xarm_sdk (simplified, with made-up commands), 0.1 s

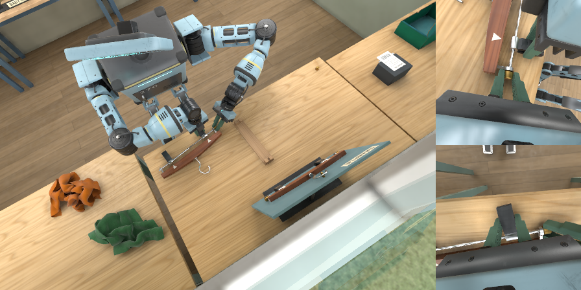R 397 84 14, 0 0 -100, -22 97 1, 27. L 414 168 16, 14 -62 -77, -98 -22 0, 17. Base. Camera 1022 20 1074, -43 9 -90, 44 89 -12
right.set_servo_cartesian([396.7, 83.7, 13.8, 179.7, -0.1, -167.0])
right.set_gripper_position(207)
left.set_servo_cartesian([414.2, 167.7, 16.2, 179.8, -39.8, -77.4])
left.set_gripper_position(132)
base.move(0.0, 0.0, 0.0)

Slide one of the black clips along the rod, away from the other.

right.set_servo_cartesian([397.0, 81.7, 13.8, 180.2, 0.0, -167.5])
right.set_gripper_position(317)
left.set_servo_cartesian([414.8, 169.7, 16.2, 179.9, -39.8, -77.1])
left.set_gripper_position(80)
